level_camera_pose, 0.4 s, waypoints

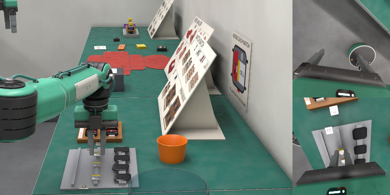R -131 501 1138, 0 100 1, 100 0 6, 18. L -577 295 1951, 0 100 0, 47 0 -88, 110. Base. Camera 537, 0 30 96, 100 0 0
R467625534500600501600500506018 L356574738500600500547500412110 B500500500

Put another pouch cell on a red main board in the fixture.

R460621573500600500600500506013
